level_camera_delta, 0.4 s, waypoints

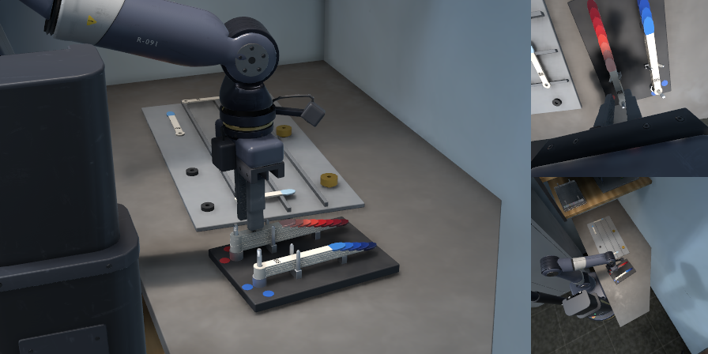R -26 547 1024, 0 100 0, 43 -1 -90, 21. Base. Camera 1402, 0 43 90, 100 1 0

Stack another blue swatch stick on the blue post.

R483483554500485500500 B500500500
